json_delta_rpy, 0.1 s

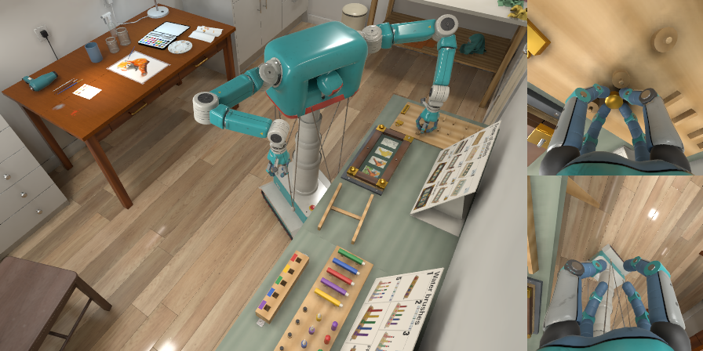R 365 -393 161, 0 -1 -100, -99 -13 1, 36, tips 0 -25 123, 24 0 123, 0 25 123, -25 0 123. L 379 418 23, 0 -1 -100, -45 89 0, 22, tips 0 17 124, 19 0 124, 0 -18 124, -17 0 123. Base. Camera 1181 -839 1246, -58 27 -77, 47 88 -4

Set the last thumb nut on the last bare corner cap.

{"left": {"grip": 0.05, "thumb": {"thumb_x": 0.0, "thumb_y": 3.8, "thumb_z": -0.5}, "middle": {"middle_x": 0.0, "middle_y": -3.4, "middle_z": -0.6}, "ring": {"ring_x": 1.0, "ring_y": 0.0, "ring_z": 0.1}}}
